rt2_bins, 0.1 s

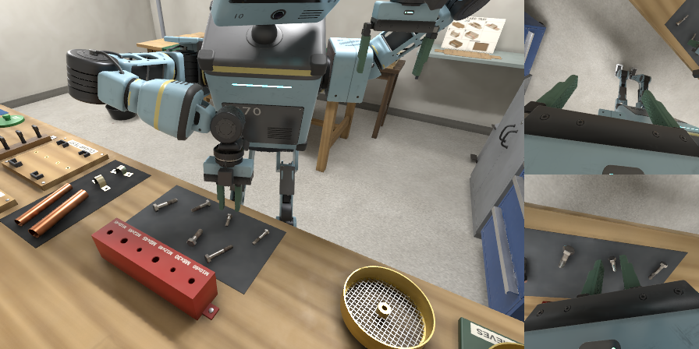R 453 -52 37, 16 0 -99, 3 100 1, 29. L 323 287 352, 0 0 -100, 0 -100 0, 110. Base. Camera 968 60 504, -81 -5 -58, -8 100 2

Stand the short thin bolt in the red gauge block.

0 129 128 124 128 128 128 188 128 128 128 128 128 128 0 128 128 128
